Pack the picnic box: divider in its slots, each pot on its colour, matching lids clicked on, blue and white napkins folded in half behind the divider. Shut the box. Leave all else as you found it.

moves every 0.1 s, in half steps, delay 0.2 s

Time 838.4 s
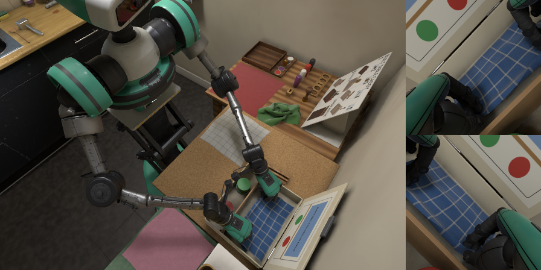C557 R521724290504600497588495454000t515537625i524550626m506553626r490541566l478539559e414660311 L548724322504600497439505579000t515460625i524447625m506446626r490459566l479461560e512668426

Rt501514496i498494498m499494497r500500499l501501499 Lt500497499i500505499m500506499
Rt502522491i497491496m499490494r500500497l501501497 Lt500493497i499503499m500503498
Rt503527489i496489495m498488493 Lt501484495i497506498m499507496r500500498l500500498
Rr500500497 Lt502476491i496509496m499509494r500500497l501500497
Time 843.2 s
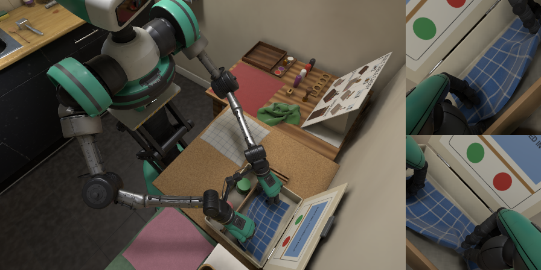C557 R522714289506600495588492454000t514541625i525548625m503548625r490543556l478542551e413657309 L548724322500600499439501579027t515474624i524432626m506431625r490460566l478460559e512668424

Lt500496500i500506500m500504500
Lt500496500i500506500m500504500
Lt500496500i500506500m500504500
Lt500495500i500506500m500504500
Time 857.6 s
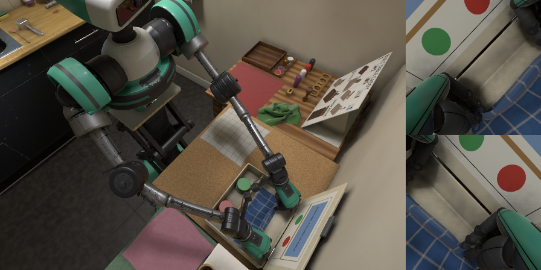C557 R533722279500600500589500454000t514541625i525548625m503548625r490543556l478542551e433654316 L561722311500600500439500579000t515458625i526450625m505450625r490457556l478458551e511653405

hold
R495500504504506505500 L497502503503498503500
R492502507507512510500 L493502506506498507500e504488493
R490502509510516514500 L492502507507498508500e505482490
R490502507510514514500 L494502508509498508500e503482489
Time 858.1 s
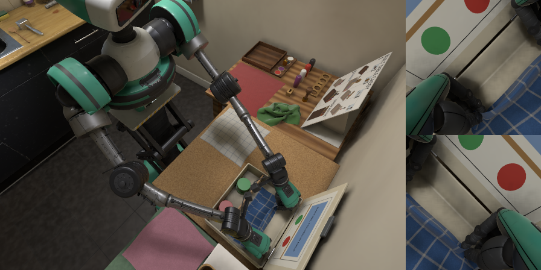C557 R532722280496600503587505450000t514541625i525549625m503548625r490543556l478542551e434653316 L560722312497600502438497579000t515458625i526450625m505450625r490457556l478458551e511652405

R493502506505508509500
R497502503501504504500
hold
hold
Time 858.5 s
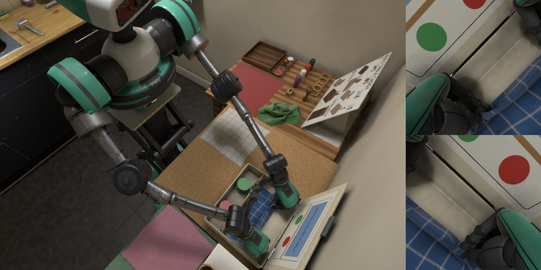C557 R531723281490599508582512445000t514541625i525549625m503548625r490543556l478542551e436653317 L559723313494600506438492578000t515458625i526450625m505450625r490457556l478458551e511650403

hold
hold
hold
hold
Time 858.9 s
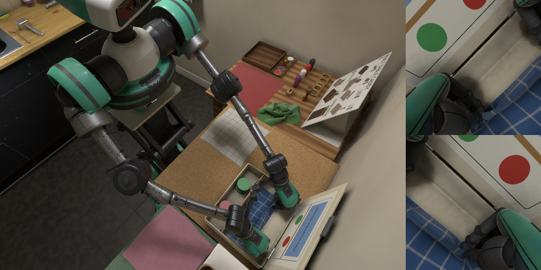C557 R531722281490599508582512445000t514541625i525549625m503548625r490543556l478542551e437652317 L559722313494600506438492578000t515458625i526450625m505450625r490457556l478458551e512650403

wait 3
R500498500499498498500t503522491 Lt502480491i495511496
R499496498t502513494i497496498m503498497r500499502l500499501 L500498500t501488495i497504498m501502497r500501502l500501501
R499496498497498497500t501496499i499509501m503509500r500498506l501499503 L500496500498500499500t500505499i498492501m501490500r500501504l501503503
R502494499496498495500t501484500i499518501m503519501l501498507 L502494499497500497500t500516500i499483500m501482500r500503507l501502507e510504514
R505490496490494488500t500482500i499514499m502520501l501498506 L504490499493500492500t500519500i499483500m501483500r500502508e516512527
R509484495487492483500i499516500r500500502e470504484 L505484494487500485500i499486500m500488501l500500505e519520536
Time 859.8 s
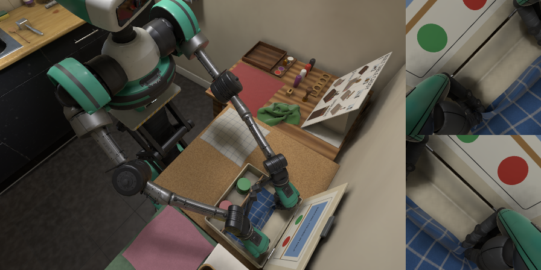C557 R531722281492600506583510446000t515541624i525553626m505553624r490541559l478541553e435653316 L559722313494600505438493578000t515459624i525446626m506445624r490458559l479460553e512651405

R510476493481490478500t500494500i499507500m500505500r500500502l500499503 L507476494482500480500t500506500i499494499r500500502l500500502
R512462492481490478500i500504500r500500502l500500502 L508462491482500480500m500495501r500500501l500500501
R507446496487494485500r500500502 L505446494488500487500m500498500r500500501l500500501
R501434498493498492500r500500502 L501432498494500493500m500501500
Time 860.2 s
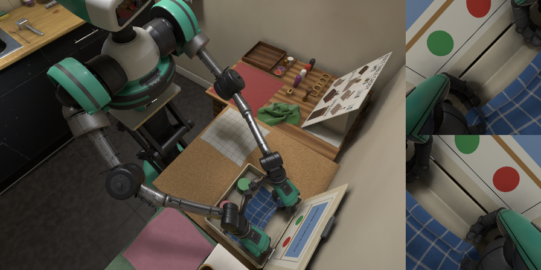C557 R533718279504600495587494450031t515524624i523570626m506570625r490541563l479539559e428654313 L561718311506600495438507578030t515476624i523431625m506430625r490460565l479461559e516655413

R500450500r500500502 L500450500m500501500
L500480500
L500498500500500500500
L500500500
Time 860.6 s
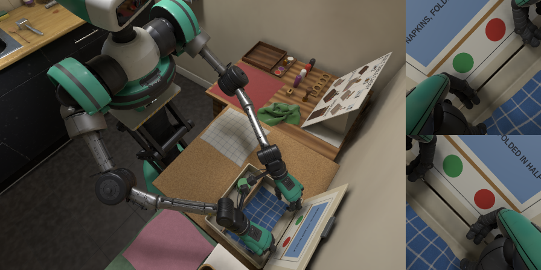C557 R534707279510599490587487452030t515524624i524569625m506570625r490541565l478539560e425653310 L561707311510599491438513577030t515476624i523431625m506430625r490460566l479461560e519655416

hold
R495496506502500499500t500497500i500503500m500503500 L495498506501500502500t500504500i500496501m500497500
R473486529509504508500t500492500i500508500m500508500 L472486527507496508500t500509500i500491501m500491500
R449476554513510515500t500486500i500514500m500514500 L449476554513494515500t500514500i500486500m500486500
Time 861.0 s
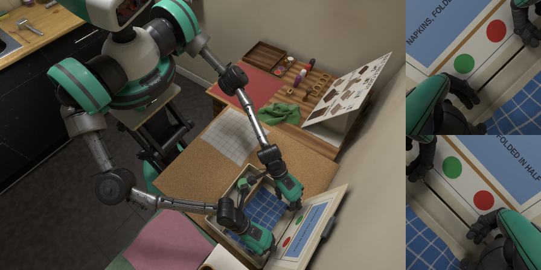C557 R534708279510599491587487452030t515524624i524570625m506570625r490541566l478539560e424653310 L561707311510599491438513577030t515476624i523431625m506430625r490460566l479461560e519655417

R445476576513510515500t500483500i500517500m500517500e460500484 L448476580513494515500t500517500i500483500m500483500
R455484590510506512500t500482500i500518500m500518500 L460484593510496512500t500518500i500482500m500482500
R471494602t500484500i500514500m500516500 L476494603507498508500t500516500i500486500m500485500
R483500607503500503500i500510500 L486500608i500491500e520510605
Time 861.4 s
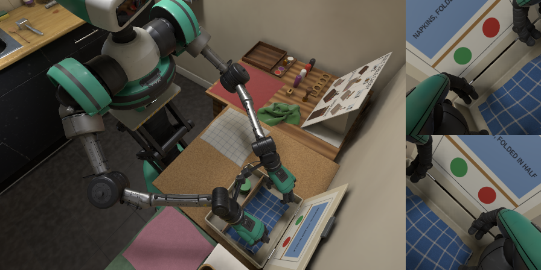C557 R524703293501600499585498447067t515506625i524588625m506588626r490541566l478539560e417654308 L552703326502600498434502575068t515494624i523411626m506411626r490460566l479461560e523659430

R487502608 L491502611e518502611
R487502608 L489502612
R486502608 L489502612
R486500608 L489502612
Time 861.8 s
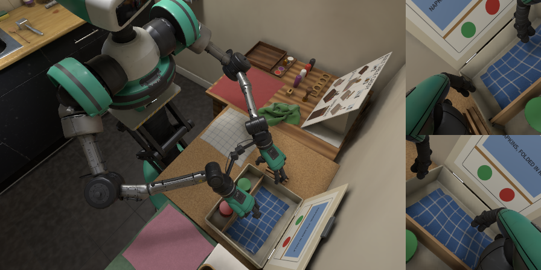C557 R521704312500600499585500447087t515496625i524598625m506598626r490541566l478539560e415658310 L549704345500600500434501575087t515504624i523402626m506402626r490460566l479461560e526661452

R486502608e517518522 L491502611
R487502606 L491502611
R487504606 L491504611
R487508606502502501500 L490510609
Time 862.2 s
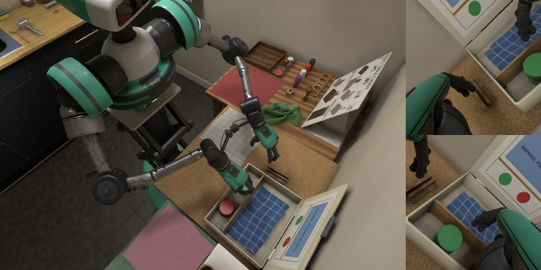C557 R518704334500600499585500447088t515496625i524598625m506598626r490541566l478539560e418662315 L547704368500600500434501575087t515504624i523402626m506402626r490460566l479461560e525655475

R487518606502504499500 L491518605
R488528603500506500500 L490528601501498502500
R488534603500508500500e530528554 L491534598
R488538601501508502500e531526556 L490538596
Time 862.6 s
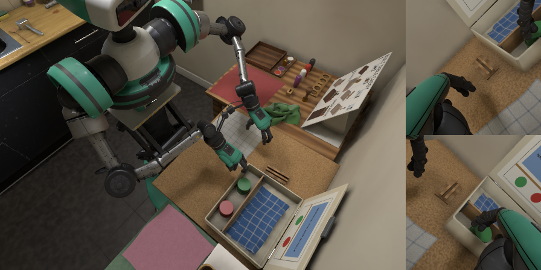C557 R516707356500600500584500445088t515496625i524598625m506598626r490541566l478539560e423669325 L545707390500600500434500575087t515504624i523402626m506402626r490460566l479461560e522641495

R488540601500508500500e527526563 L490538596
R488536595500508500500e523524564 L491536590
R491522561 L492522559
R496508522 L497510524
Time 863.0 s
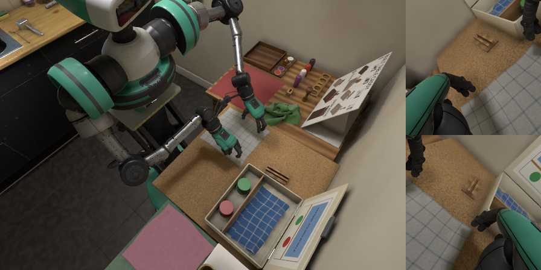C557 R513715377500600500580500440088t515496625i524598625m506598626r490541566l478539560e429674337 L543715410500600500434500575087t515504624i523402626m506402626r490460566l479461560e520623503

R500500500
hold
hold
hold
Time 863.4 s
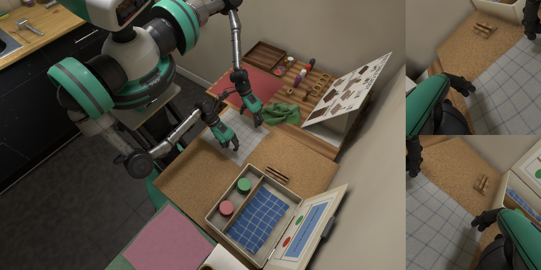C557 R512717383500600500579500439088t515496625i524598625m506598626r490541566l478539560e429675339 L542717415500600500434500575087t515504624i523402626m506402626r490460566l479461560e520620504

R494520508 L493518506500498500500
R487540514 L487536512
R487546514500502500500 L487542514
R491536511 L492536509
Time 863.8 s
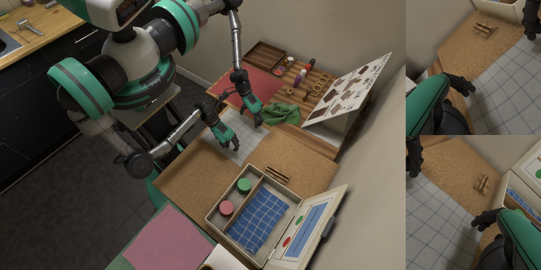C557 R512720383500600500579500439088t515496625i524598625m506598626r490541566l478539560e428676340 L542720416499600500433500574087t515504624i523402626m506402626r490460566l479461560e520623504

R495528506 L495528504
R499522502 L498520501501498498500
R500512500 L500512500
Lm500499500
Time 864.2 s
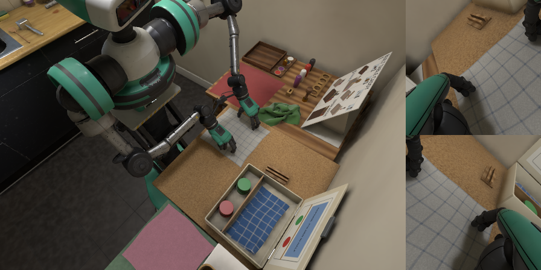C557 R510727385500600500579500438088t515496625i524598625m506598625r490541566l478539560e427677342 L540726417500600500433500574087t515504624i523402626m506403625r490460566l479461560e519627503

Rm501500500 Lm500498500
R500508500t500499500
Rt500502500i500497500m501497501 Lt500497500i500501500m500503501
Rt500504500i500495500m501494501 Lt500495500i500503500m500506501
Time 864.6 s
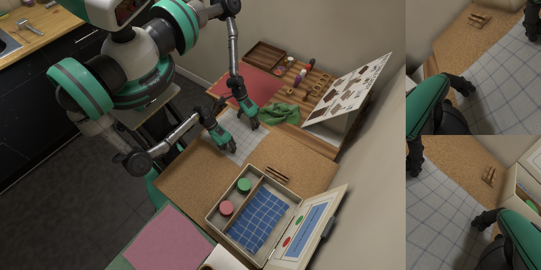C557 R510727385501600499579499438087t515496625i524598625m506599625r490541566l478539560e427677342 L540727417502600499432502574087t515505624i523402626m506403624r490460566l479461560e519627503

R501506502
Rt500505500i500496500 L499506502501500504500t500494500i500504500m500506501
Rt500505500i500496500 Lt500494500i500504500m500506501
Rt500505500i500495500m501494500 Lt500494500
Rt500506500i500496500 Lt500494500i500504499
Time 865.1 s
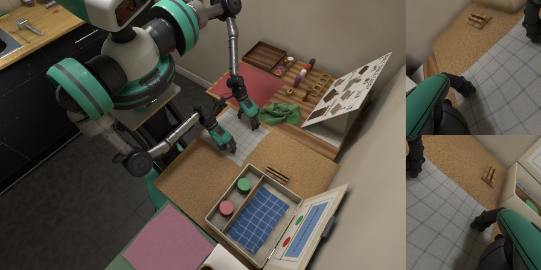C557 R510727385501600499578499438082t515498624i524593625m506597625r490541566l478539560e427677342 L540726417501600499432502574080t515500624i523405626m506404625r490460566l479461560e519627503

Rt500506500i500495500m501499500 Lt500494500m500501500
Rt500507500i500495500m500500501 Lt500494500i500504500
Rt500507500 Lt500494500i500507500
Rt500507501i500495500 Lm500501501
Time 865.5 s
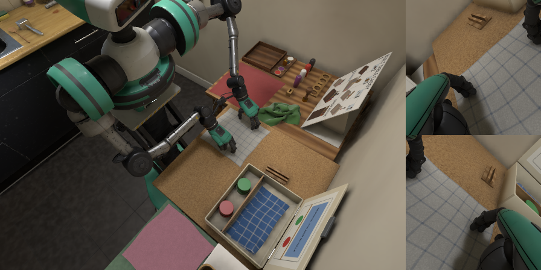C557 R510727385501600499579499438076t515501624i524589625m506596625r490541566l478539560e427677342 L540726417501600499432501574073t515495624i523410625m506404625r490460566l479461560e519627503

Rt501507500i500495500 Lt500494500
Ri500495500 Li500506501
Ri500495500 Lt500495500i500506500
Rt500506500i500495500 Lt500495500
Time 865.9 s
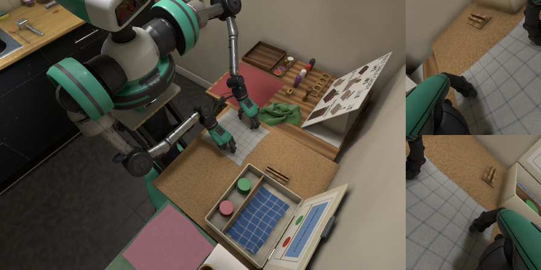C557 R510727386500600499579499438068t515507624i524583625m506597625r490541566l478539560e427677343 L540726417501600499432501574067t515491624i523415625m506403625r490460566l479461560e519627503

Rt500506500i500495500 L499508502t500496500
Ri500495500 Li500505500
Rt500506500i500495500 Lt500496500i500505500
Ri500495500 Lt500496500
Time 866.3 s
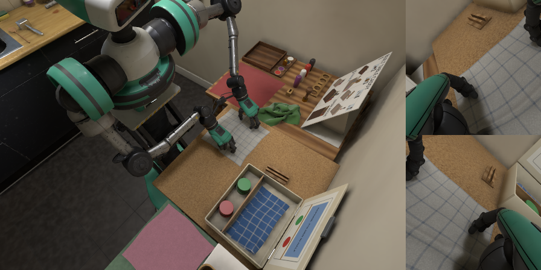C557 R510727386501600499579499438064t515509624i524580625m506597625r490541566l478539560e427677342 L540726417501600499432501574063t515489624i523419625m506403625r490460566l479461560e519627503

Ri500495500 Li500505500
Rt500505500i500494500 Lt500496500
Lt500501500i500505500
Rt500505500i500499499
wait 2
Li500505500
Rt500504500 Lt501494500i500503500m500504500l500500499
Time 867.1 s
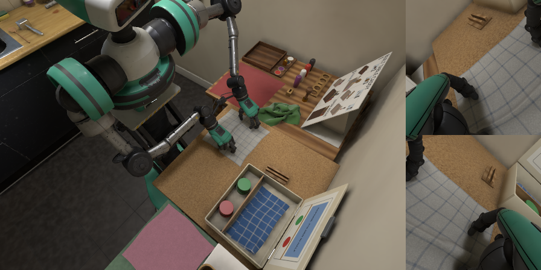C557 R510727386500600500579499438059t515513624i524577625m506597625r490541566l478539560e427677342 L540726417501600499432502574061t515488624i523421625m506404625r490460566l479461560e519627503

Lt501482498i499509499m500509500r500500497l500500497
Lt502471495i499514498m500515499l501500497
Lt502470493i499517497m500516499r500500497
Lt502478494i499516497m500518498r500500497l501499498
R499508498t501509499i499496500m501495500r500500499l501500499 Lt501487496i499512498m500518498r500500497l501500498
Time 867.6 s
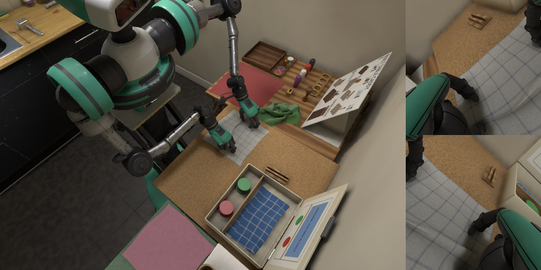C557 R510727386500600500579499438059t515514624i524577625m505597625r490541566l478539560e427677342 L540727416501600499432502574026t516464620i523433624m506412624r490460563l479461557e519627503

Rt502520497i499491499m501489500r500500497l501500497 L499506504t501492498i499510499m500516498l500500498
Rt503531493i498486498m500483499 Lt500493498i500508498m500512498r500500497l500500498
R498508499t503529493i499487498m500482499r500500497 L501504504t500493498i500508498m500509499l500500498
Rt501519494i499488498m500481499r500500497l500500498 Lt501491497i499510498m500507499r500499497l500499498
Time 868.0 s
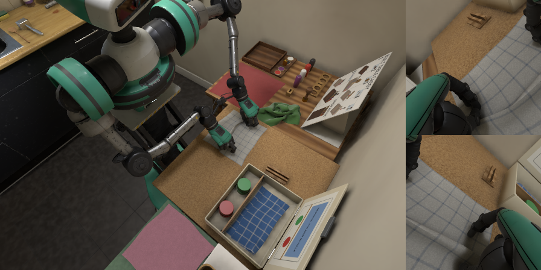C557 R511727385501600499579499438036t516530622i523569624m506594625r490540563l479539557e427677342 L540727417501600499433501574001t517452617i522443623m506430622r490460560l479460555e519628503

Rt500511497i500490498m500483498l500500498 Lt498517507i501494503m500496503r500500504l500501504
Rt500507498i499491498m500485498r500500497l501500498 Lt498512507i501498503m500499504r500500507l500501506
R496506501502500501500t500507498i499491498m500488498r500500497l501501498 Lt499509506i501500502m500500503l500501506
R500504500t501508497i499490497m500492499l500501498 Lt500500501
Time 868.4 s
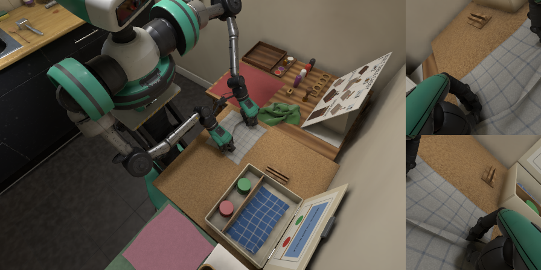C557 R510727385501600499579499438005t517547617i523559623m506575623r490540561l479539555e427677342 L540727417501600499432501574008t515461623i523443624m506432624r491460562l479461557e519627503

Rt501510497i499488497m500494500r500501497l500500498 Lt500497500i501503500m500504500
R502500499500500500500i499488497m500495500l500500498 L502500499500500500500t500496500i500505500m500505500
Rt501512496i498487497m500495500l500501498 Lt500496500
Rt502514495i498486496m500495499r499501499 Lt500496500i500505500m500505500
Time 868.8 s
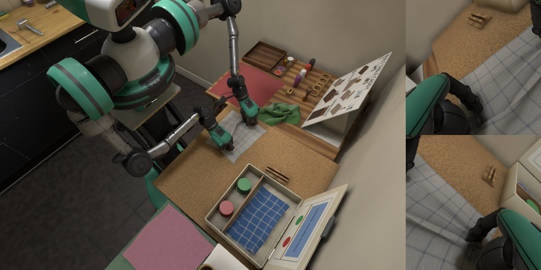C557 R510727385501600500579499438000t516547619i523558624m506567623r490541557l479540552e427677342 L540726417501600499432501574004t515460624i524446625m506435625r490460566l479461559e519627503

Rt502515494i497485495m499495499 Lt500496500i500505499m500505500
Rt503516493i497484495m499495499r500502499l500501499 Lt500496500i500505499m500505500
Rt503516492i497484494m500495498 Lt500495500m500506500
Rt503517492i497483494 Lm500506500
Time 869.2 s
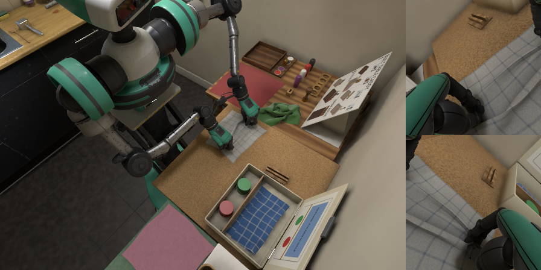C557 R510727385501600500579499438000t515548620i523557625m506564623r490542556l478541551e427677342 L541726417501600499433501574000t515457625i525450626m506440626r490460566l479461559e519627503

R499498498t503516493m500496499 L500496500m500506500
R501484498501500502500t503514494i497485494m500497499 L500482500m500507499
R503468497t503513495m500498500 L499468496501500502500m500507499
R504458499501500502500t503512495i497485495 L499460496m500507499
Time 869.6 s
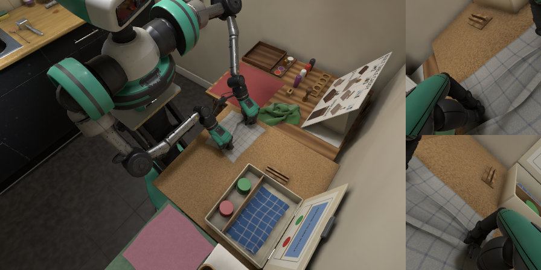C557 R511726385501600500579499438000t514548621i524556626m506563622r490543556l478542551e427677342 L541725417501600499432501574000t514457626i525450626m506446626r490460566l479461559e519626504

R504464499i496486495 L497464497t501494498m500503499
R502480499m500497499 Lt502482494i497508497m499507496r500500499l500500499
L500494500t500499499i499499500m499501499
Rt504511495 Lt500500499
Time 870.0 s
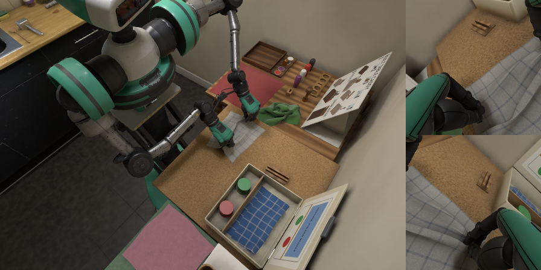C557 R511719385500600500579500438000t513549621i524554626m506563623r490543556l478542551e428676342 L540718416500600500433500574000t515457625i525451625m507448626r490460566l479461559e520620504

Lr500500501l501500500
Lt501497499i500499500m500501499
Ri497487495 Lt501496499m500501499
Li500499500m500501499
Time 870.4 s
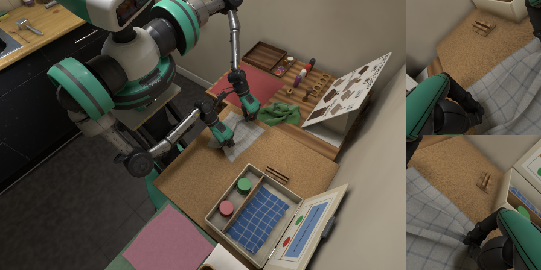C557 R511719385500600500579500438000t513549621i524554626m506563623r490543556l478542551e428676342 L540718416500600500433500574000t514459625i523452625m506449626r491460566l479461559e520620504

hold
Rt504511496 Lr500500499
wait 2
Ri496487495
hold
Li501498500
Rt504511495m500497499 Lt501497498
hold
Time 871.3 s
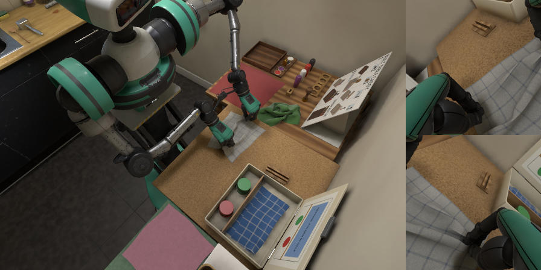C557 R511719385500600500579500438000t513549621i525553626m506563623r490543556l478542551e428676342 L540718416500600500433500574000t514459625i523452625m506449625r491460565l479461559e520620504

hold
Lt501495498m500502499
Rt504511495 Lt501494499i500499500r499500499l500500499
Lm500502499r499499498l500499498
hold
Lt501496499i501498501
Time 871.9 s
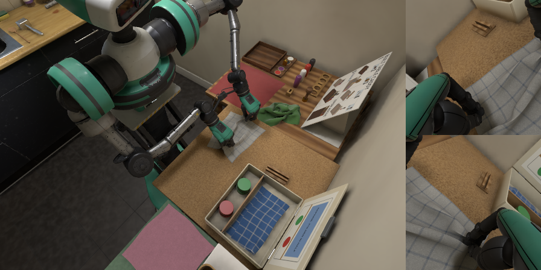C557 R511719385500600500579500438000t513549621i525553626m506563623r490543556l478542551e428676342 L540718416500600500433500574000t514459625i523452625m506449625r490460565l479461558e520620504

Lm500501500
Li501498500l500501501
Lr500500501
Lm500502499
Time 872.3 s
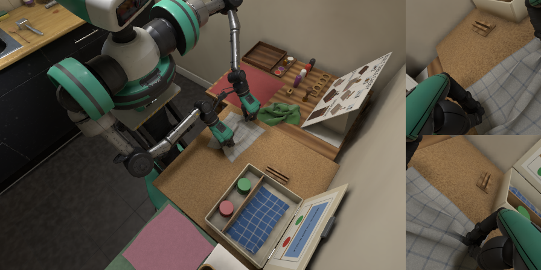C557 R511719385500600500579500438000t513549621i525553626m506563623r490543556l478542551e428676342 L540718416500600500433500574000t514458625i524450626m506449625r490459563l479460557e520620504

Lt501497499
hold
Lr500500501
hold
hold
hold
hold
hold
hold
hold
hold
hold
hold
hold
hold
hold
hold
hold
hold
hold
hold
hold
hold
hold
hold
hold
hold
Lt500497499
hold
hold
hold
Lt501496499
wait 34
Li500498500
hold
hold
hold
Lr500500499
hold
hold
hold
hold
hold
hold
hold
hold
Li501497501
L500498500t501504500i502491502m500494501
L500496500t500516500i503481502m501482502r500500501l501500501
Lt501520500i501476501m501479500r500500502
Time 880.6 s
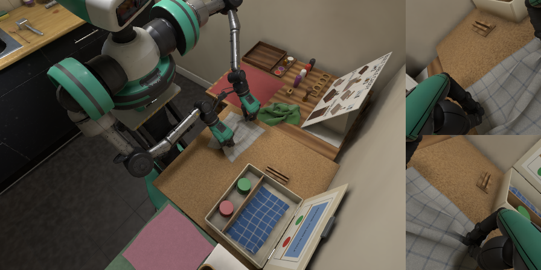C557 R511719385500600500579500438000t513549621i525553626m506563623r490543556l478542551e428676342 L540718416500600500433500574000t514459625i523451625m506449625r490459564l478461558e520620504

Lt500520500i500480500m500485499l500500502
Li499486499m499490498l500500501
Lt500505500i499495499
hold
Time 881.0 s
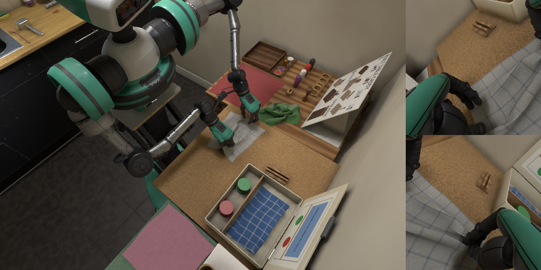C557 R511719385500600500579500438000t513549621i525553626m506563623r490543556l478542551e428676342 L540718416500600500433500574036t515479625i525428627m507429625r490459566l479461559e520620504

hold
L495518506
L491536513
L489540513
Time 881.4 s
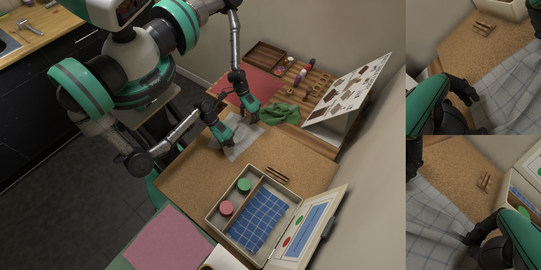C557 R511719385500600500579500438000t513549621i525553626m506563623r490543556l478542551e428676342 L540718416500600500433500574042t514482625i524425626m506425625r490459566l479461560e520620504

L492532509502502499500
L497526503
L500520500500500500500
L500512500
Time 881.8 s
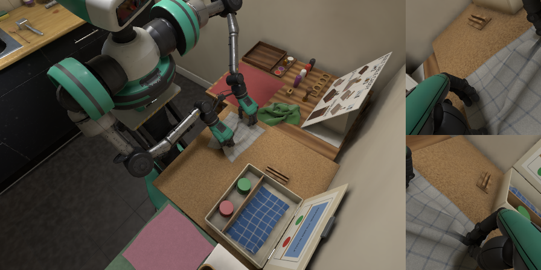C557 R511719385500600500579500438000t513549621i525553626m506563623r490543556l478542551e428676342 L539726418500600500433500574042t515482625i524425626m506425625r490459566l479461560e519625504

Lt501499499i500498500
hold
Li500498500
Lm500500501
hold
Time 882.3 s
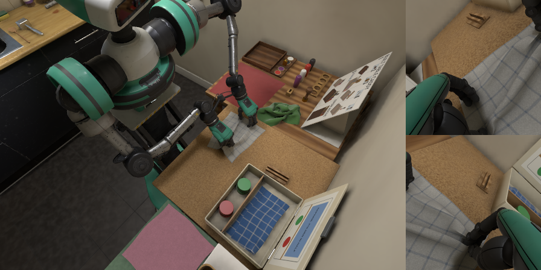C557 R511719385500600500579500438000t513549621i525553626m506563623r490543556l478542551e428676342 L539726418500600499433501574042t514483624i523426625m506425625r490459566l479461560e519626504

L499510502t501495501i500503501m500504501
hold
L496510501i500504500m500504500
L497510503t501497500i500506500m500505500
Lt501498500m500506500
Lt501498499i500501500m500505500
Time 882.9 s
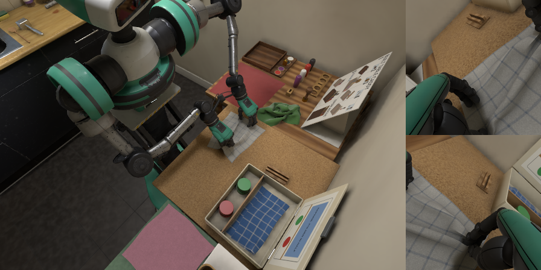C557 R511719385500600500579500438000t513549621i525553626m506563623r490543556l478542551e428676342 L539726418501600500433501574041t514483625i523428626m506427625r490459566l479461560e519626504

Lm500505500
Lm500505500
Lm500505500
Lt501499500m500503500
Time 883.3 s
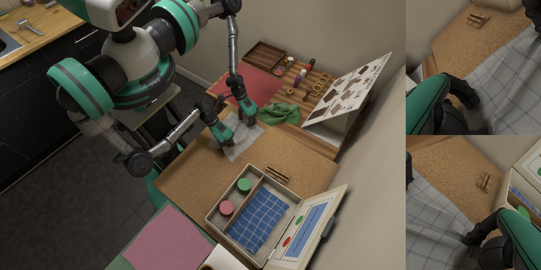C557 R511719385500600500579500438000t513549621i525553626m506563623r490543556l478542551e428676342 L539726418501600499433501574036t514482624i523428626m506433626r490459566l479461560e519626504

Lt501490499i500505499m500505498r500500499l500500499
Lt502479496i500510498m500510496r500500497l501500498
Lt503469491i499516496m500515494l501500497
Lt503473491i499517495m500512495r500500497
Lt502484494i498517496m499509497r500500497l501499497
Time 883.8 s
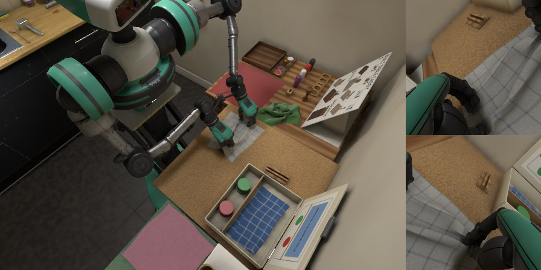C557 R511719385500600500579500438000t513549621i525553626m506563623r490543556l478542551e428676342 L539726418501600499433501574012t516464621i523431625m506443622r490459564l479461558e519626504

Lt501493498i499511497m499506499r500500497
Lt497520508i501491503m500492505r500500499l500500499
Lt497514508m501496505r500500505l500501504
Lt498510506i501490503m501497504
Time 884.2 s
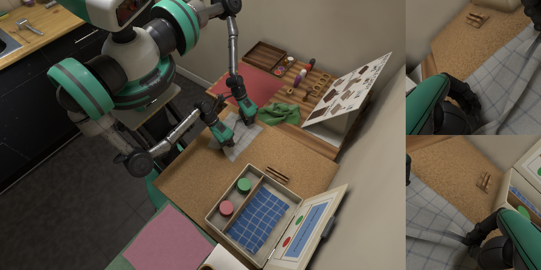C557 R511719385500600500579500438000t513549621i525553626m506563623r490543556l478542551e428676342 L539727418500600499433501574000t517454618i523442623m505450621r490459561l479460555e519626504

Lt499500502l500500504
Lt499499501m500503501
L502500499500500500500t499498501m500504501
hold
